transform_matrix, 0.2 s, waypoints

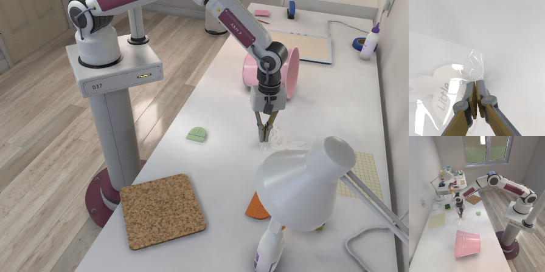R 570 386 36, 8 2 -100, -39 -92 -5, 2. Camera 1178 -141 747, -66 33 -68, 44 90 2
matrix: 0.919 -0.387 0.080 0.570 -0.389 -0.921 0.016 0.386 0.067 -0.046 -0.997 0.036; gripper: 0.002

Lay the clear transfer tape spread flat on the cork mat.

matrix: 0.916 -0.383 0.118 0.571 -0.394 -0.914 0.094 0.387 0.072 -0.133 -0.989 0.079; gripper: 0.000
